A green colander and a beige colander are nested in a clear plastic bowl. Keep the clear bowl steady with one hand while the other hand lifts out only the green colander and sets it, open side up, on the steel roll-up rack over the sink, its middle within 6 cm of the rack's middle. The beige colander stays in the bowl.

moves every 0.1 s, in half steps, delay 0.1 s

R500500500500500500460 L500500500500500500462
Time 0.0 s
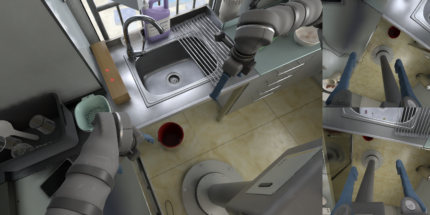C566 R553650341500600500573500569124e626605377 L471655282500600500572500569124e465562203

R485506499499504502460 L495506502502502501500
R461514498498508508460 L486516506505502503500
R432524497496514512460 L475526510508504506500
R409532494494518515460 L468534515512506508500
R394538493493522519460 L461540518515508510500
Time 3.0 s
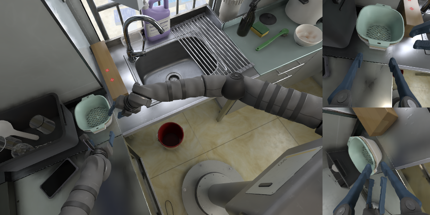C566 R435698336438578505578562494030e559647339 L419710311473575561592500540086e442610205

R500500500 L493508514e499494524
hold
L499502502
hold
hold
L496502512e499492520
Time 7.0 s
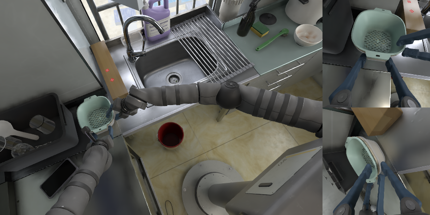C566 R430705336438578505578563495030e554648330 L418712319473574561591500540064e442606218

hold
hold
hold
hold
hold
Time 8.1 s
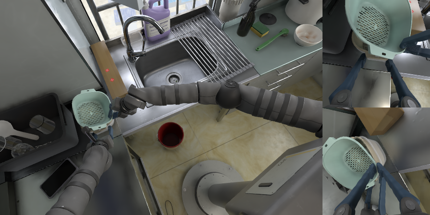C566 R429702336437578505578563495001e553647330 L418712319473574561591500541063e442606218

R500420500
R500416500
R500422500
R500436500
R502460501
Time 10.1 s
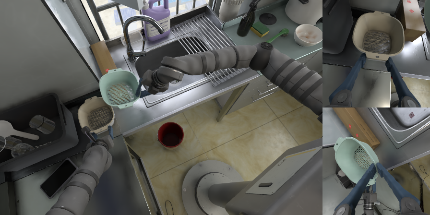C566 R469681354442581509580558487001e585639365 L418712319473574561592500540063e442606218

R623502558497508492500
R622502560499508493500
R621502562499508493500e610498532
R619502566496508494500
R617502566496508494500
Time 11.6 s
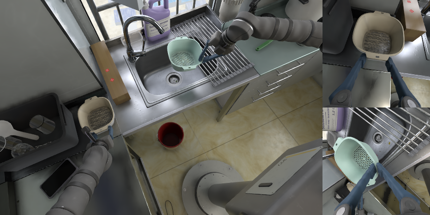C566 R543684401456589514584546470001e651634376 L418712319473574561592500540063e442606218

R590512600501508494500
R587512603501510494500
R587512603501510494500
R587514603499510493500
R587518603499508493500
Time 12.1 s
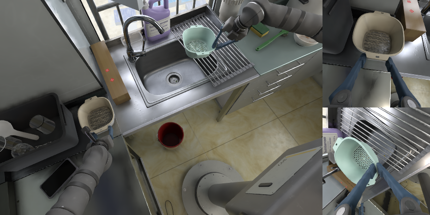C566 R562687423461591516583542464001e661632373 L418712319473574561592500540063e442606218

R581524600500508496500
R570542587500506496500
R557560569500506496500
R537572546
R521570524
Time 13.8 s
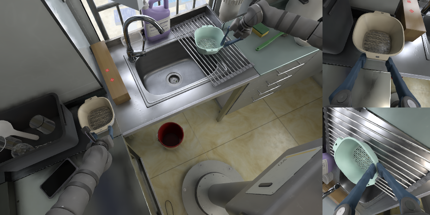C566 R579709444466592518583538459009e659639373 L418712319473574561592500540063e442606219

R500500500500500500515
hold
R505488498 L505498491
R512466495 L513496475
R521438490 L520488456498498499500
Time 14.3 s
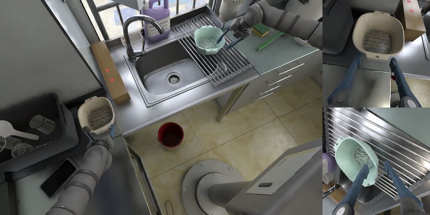C566 R580708444466592518583538459050e659639373 L418712319473574561592500540092e442606218

R527414487 L529476443498496499500
R530402486 L534462439495494497500
R527396487 L537454440493492496500
R522404489 L534450450491492495500
R516420490 L530456459491492495500
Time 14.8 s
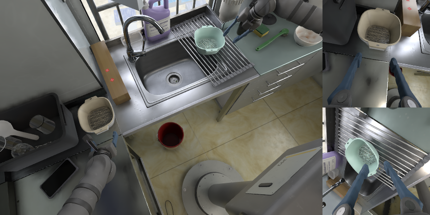C566 R585690442466592518583539459050e666631371 L424706307472576559590500543092e444600207

R511444492 L520468470
R506470496 L511484483496496498500
hold
hold
hold
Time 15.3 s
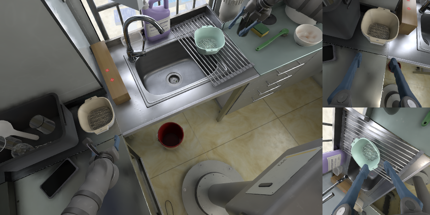C566 R587679440466592518583538459050e669627370 L428700301471579555588500547092e447593203

hold
hold
hold
hold
hold
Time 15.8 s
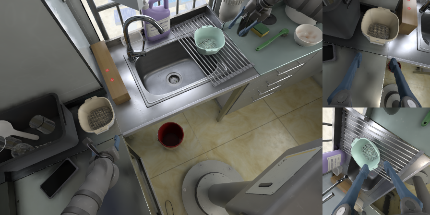C566 R587679440466592518583538459050e669627370 L428700301471579555588500547092e447592203

hold
hold
hold
hold
hold
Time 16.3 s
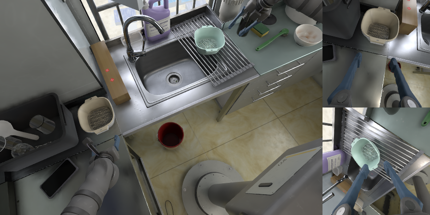C566 R587679440466592518583538459050e669627370 L428700301471579555588500547092e447592203

done
